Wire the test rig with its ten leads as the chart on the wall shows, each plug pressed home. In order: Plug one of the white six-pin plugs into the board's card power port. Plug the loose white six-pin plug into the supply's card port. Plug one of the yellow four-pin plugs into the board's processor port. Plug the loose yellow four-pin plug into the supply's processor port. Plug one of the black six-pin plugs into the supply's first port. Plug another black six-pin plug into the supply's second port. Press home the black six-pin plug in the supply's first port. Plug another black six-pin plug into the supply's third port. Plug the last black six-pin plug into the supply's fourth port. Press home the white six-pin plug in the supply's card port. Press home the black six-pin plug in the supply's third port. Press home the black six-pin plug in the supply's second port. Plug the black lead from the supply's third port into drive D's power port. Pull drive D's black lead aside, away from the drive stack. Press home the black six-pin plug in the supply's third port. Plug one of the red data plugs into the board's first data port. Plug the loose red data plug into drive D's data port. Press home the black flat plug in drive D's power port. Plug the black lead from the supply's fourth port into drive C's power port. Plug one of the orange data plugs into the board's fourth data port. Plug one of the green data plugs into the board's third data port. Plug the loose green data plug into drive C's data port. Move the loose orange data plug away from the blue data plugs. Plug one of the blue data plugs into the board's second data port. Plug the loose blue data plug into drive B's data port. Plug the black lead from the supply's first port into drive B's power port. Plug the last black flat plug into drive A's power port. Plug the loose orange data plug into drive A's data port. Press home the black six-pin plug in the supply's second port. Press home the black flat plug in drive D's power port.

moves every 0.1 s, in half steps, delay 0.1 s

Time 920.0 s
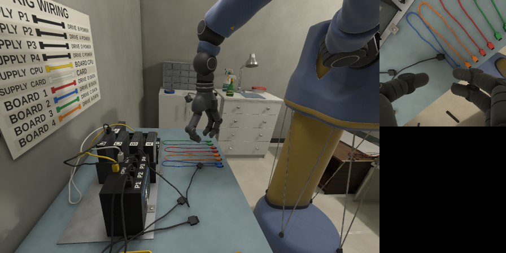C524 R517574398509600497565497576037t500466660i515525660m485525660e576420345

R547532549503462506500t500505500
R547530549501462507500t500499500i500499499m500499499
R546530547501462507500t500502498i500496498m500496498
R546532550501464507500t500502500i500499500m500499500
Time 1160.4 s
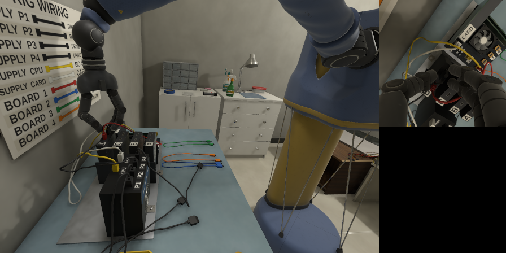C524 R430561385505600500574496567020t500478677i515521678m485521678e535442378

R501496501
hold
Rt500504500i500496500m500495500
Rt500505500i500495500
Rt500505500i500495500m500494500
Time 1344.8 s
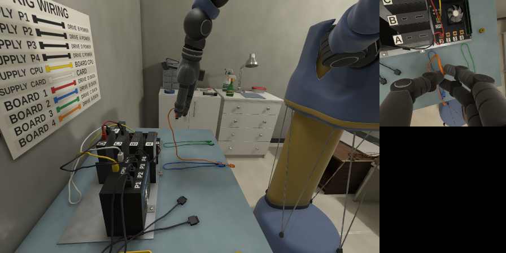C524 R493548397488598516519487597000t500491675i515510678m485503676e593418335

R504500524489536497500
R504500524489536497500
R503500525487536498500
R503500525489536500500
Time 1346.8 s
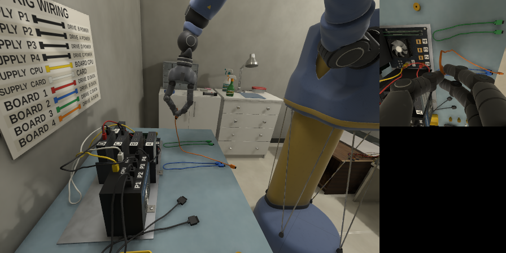C524 R488557422491598484600509498000t500491675i515510678m485503676e559400381

R484520527489536500500
R481520527487536498500
R473524527489536494500
R462528524492534489500
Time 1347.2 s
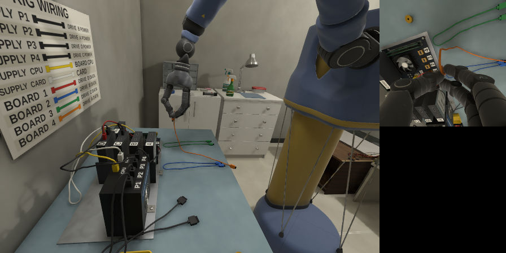C524 R483562427487597478595506470000t500491675i515510678m485503676e551401391

R450532518496526482500e442560529
R443532511500516472500e435578525
R441532502502506465500e430580546
R443526499503502466500e431584553
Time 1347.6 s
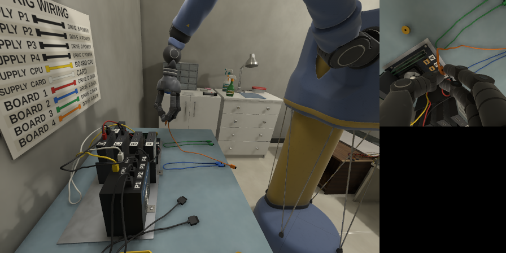C524 R473569430497597477587492452000t500491675i515510678m485503676e540411398

R466514502502500479500e454562533
Re479530515
hold
hold
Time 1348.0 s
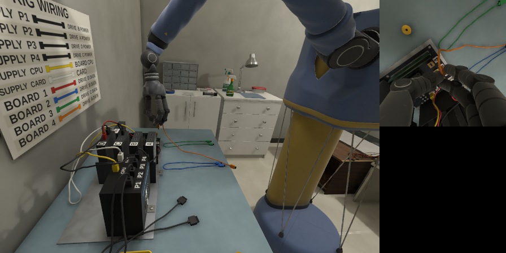C524 R465574430514597479584477451000t500491675i515510678m485503676e532421404

hold
hold
hold
hold
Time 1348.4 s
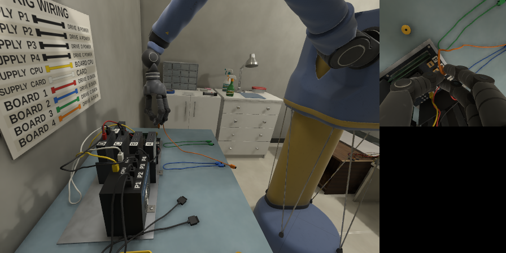C524 R465573430513597479584478451000t500491675i515510678m485503676e532421404

hold
hold
hold
hold
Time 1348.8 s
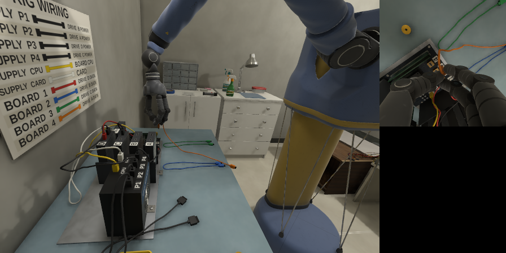C524 R465573430513597479584478451000t500491675i515510678m485503676e532421404

hold
hold
hold
hold
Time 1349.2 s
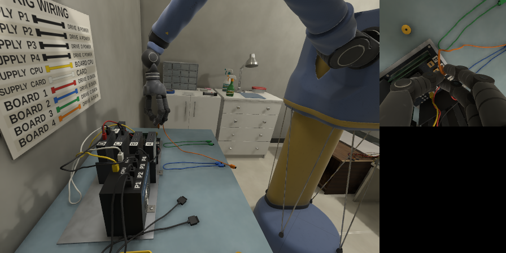C524 R465573430513597479584478451000t500491675i515510678m485503676e532421404

hold
hold
hold
R484520498493504496500e467554518
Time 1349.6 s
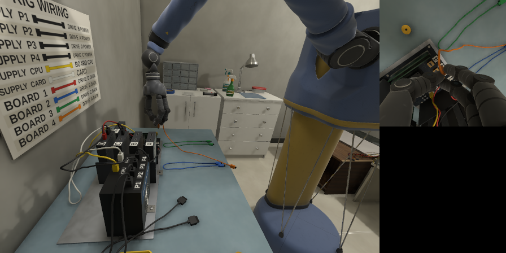C524 R465573430513597479584478451000t500491675i515510678m485503676e532421404

R470544495487510493500e449582539
R472554500489508494500e451576547
R479542501492506497500e464564532
R489530500e474558511
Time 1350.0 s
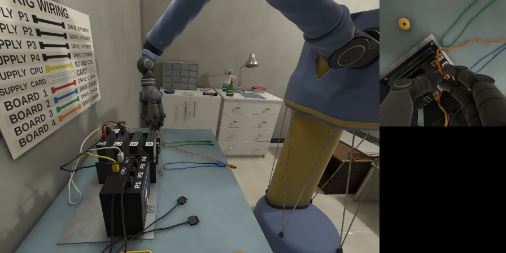C524 R460581429515595472581472449000t500491675i515510678m485503676e526432409

R494524500e482546507
R500514500e487530510
R500504503
hold
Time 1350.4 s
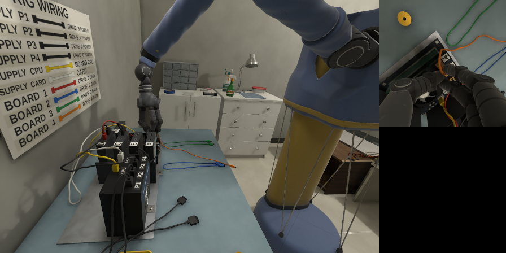C524 R458587429515594471580471448000t500491675i515510678m485503676e523439409

hold
R501498499508496500500
R501500496517494500500
R502500493523492500500
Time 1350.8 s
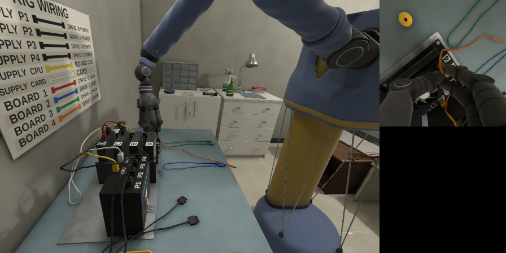C524 R458587429516595473581472448000t500491675i515510678m485503676e523439408

R503500494523492500500
R503498497514494500500
R501498501
hold
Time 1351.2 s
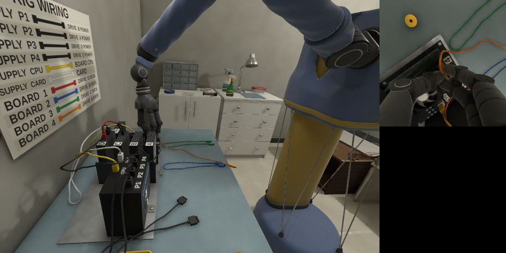C524 R458588428517598487583479449000t500491675i515510678m485503676e526438399

hold
R504498499503500506500
R507498499503500509500
R506498500501500507500
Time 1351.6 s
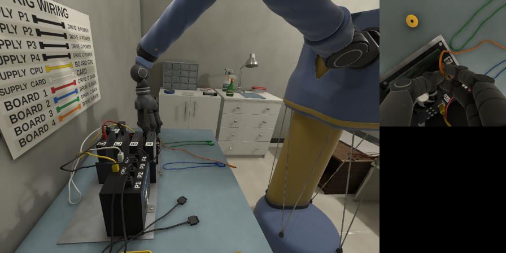C524 R458588428516598488584480449000t500491675i515510678m485503676e527437398

R504500501
R503502503
R501502504
R500502503
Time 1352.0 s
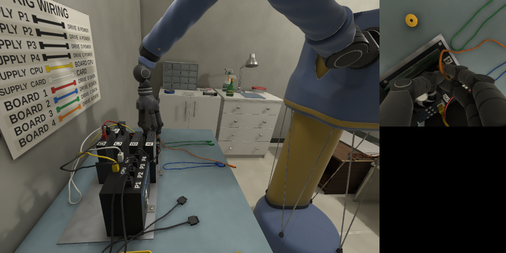C524 R459589428513599488584483449000t500491675i515510678m485503676e528437396

R501502501
R503504500
hold
hold
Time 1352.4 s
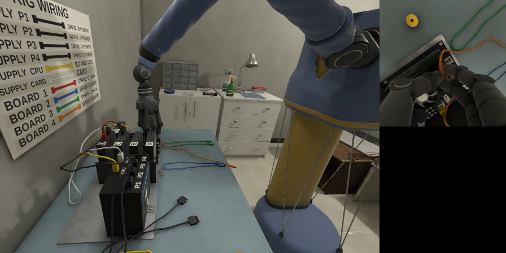C524 R458589428513599489584483449000t500492675i515510678m485503676e528437396

R503502503500502500500
R503502503500506500500
R503500503500508500500
R504500504499506501500
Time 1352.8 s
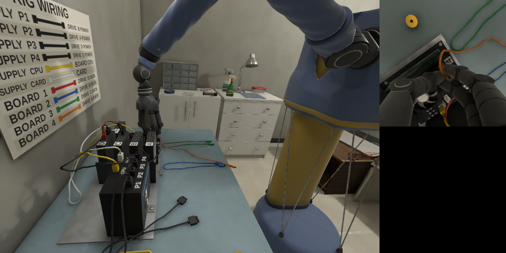C524 R458589428513599489583483447000t500492675i515510678m485503676e528437396

R503500503499506501500
R501500501500506500500
hold
R503500500500498500500
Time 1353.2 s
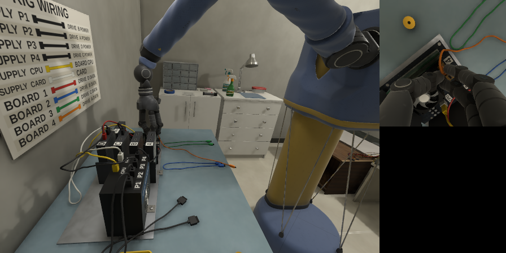C524 R458589428512599488581483444000t500492675i515510678m485503676e528436397

R503500500500496500500
R503502503500496500500
R503502503
hold
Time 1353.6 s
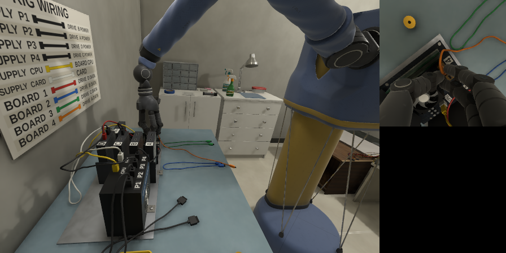C524 R458589428512599488582483445000t500492675i515510678m485503676e528437396

hold
R503504503
R503506503
hold
